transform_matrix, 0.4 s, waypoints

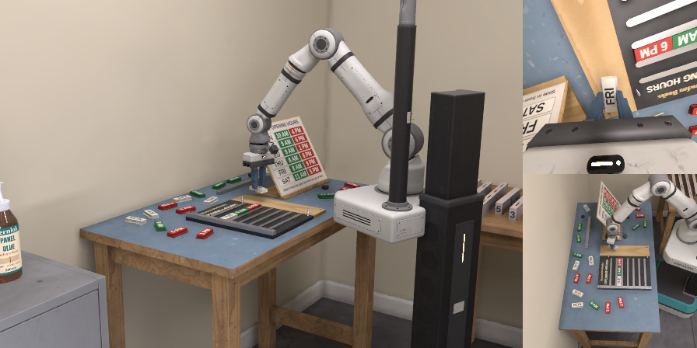R 505 256 71, 1 1 -100, -15 99 1, 23. Base. Camera -1411 1519 669, 81 -54 -24, -55 -83 0
matrix: -0.989 -0.149 0.005 0.505 -0.149 0.989 0.007 0.256 -0.006 0.007 -1.000 0.071; gripper: 0.023
base: 0.000 0.000 0.000

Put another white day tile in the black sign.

matrix: -0.605 -0.796 0.002 0.433 -0.796 0.605 0.006 0.237 -0.006 0.002 -1.000 0.071; gripper: 0.000
